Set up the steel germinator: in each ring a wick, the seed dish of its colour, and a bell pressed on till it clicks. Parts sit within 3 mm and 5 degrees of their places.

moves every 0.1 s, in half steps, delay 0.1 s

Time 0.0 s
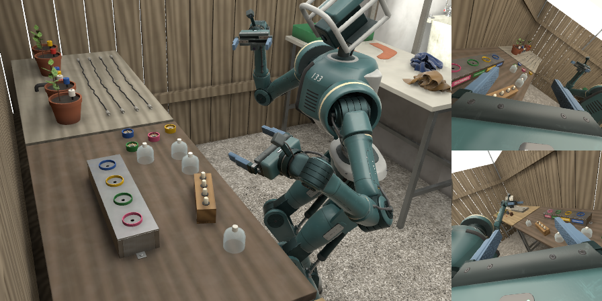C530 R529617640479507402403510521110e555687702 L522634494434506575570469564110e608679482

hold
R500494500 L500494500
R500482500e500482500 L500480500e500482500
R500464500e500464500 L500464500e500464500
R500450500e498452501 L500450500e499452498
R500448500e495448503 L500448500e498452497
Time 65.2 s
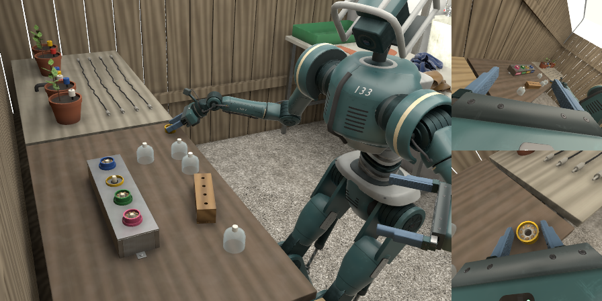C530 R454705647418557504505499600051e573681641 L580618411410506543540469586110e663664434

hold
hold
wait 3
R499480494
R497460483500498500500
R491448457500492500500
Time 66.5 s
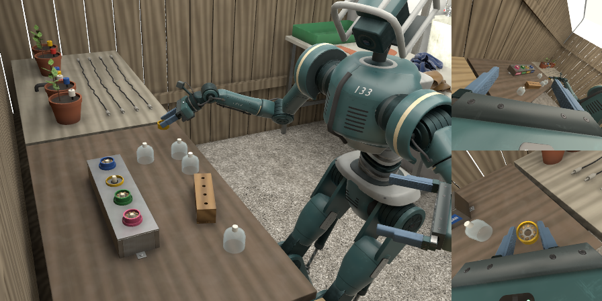C530 R448690627418557494492499600043e566680641 L580618411410506543540469586110e663664434

R476474396498480501500
R477478398500480500500
R476478396500480500500
R478478395500480500500e449498460
R478480395500480500500e449498456
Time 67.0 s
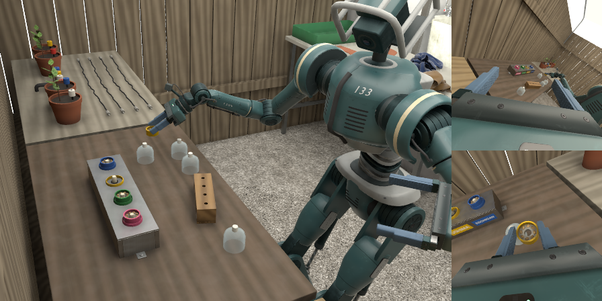C530 R442684602421558480476500597043e553679635 L580618411410506543540469586110e663664434

R476482396500480500500e448496454
R476482396498480501500
R478482395498480501500
R476484396500480500500
R476486396500480500500
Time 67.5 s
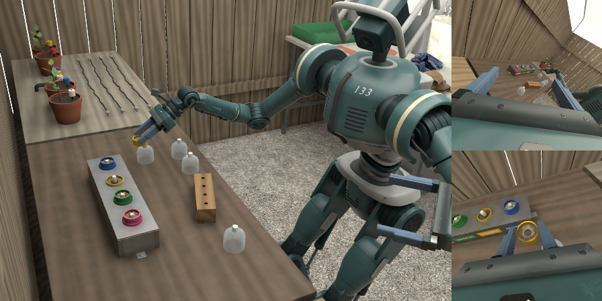C530 R435679571426557465457500590043e539677623 L580618411410506543540469586110e663664434

R476486396500480500500
R479488397500480500500
R478492395498480501500
R477496398498480501500
R478502406500482500500e470476429
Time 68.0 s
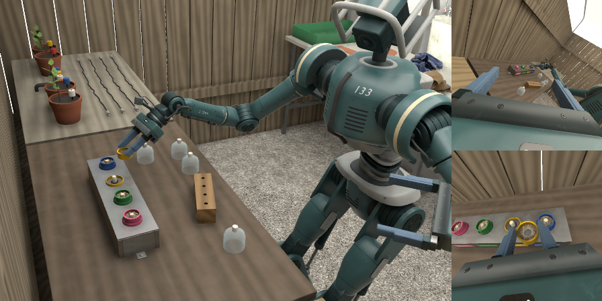C530 R429676543434557452441500581043e527672607 L580618411410506543540469586110e663664434

R481506421500486500500
R488516444500490500500
R492522470500494500500
R497516488
hold
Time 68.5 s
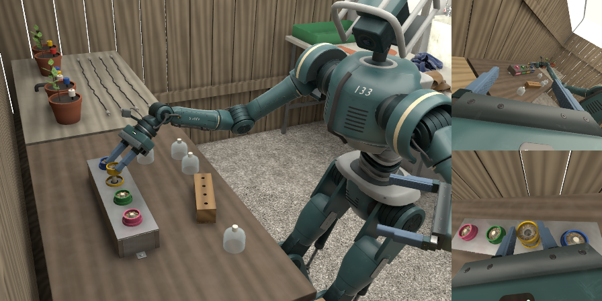C530 R425679528439558445433500574043e522668594 L580618411410506543540469586110e663664434

R500500500
hold
hold
R500508500
R498518501501500502500
R498526501
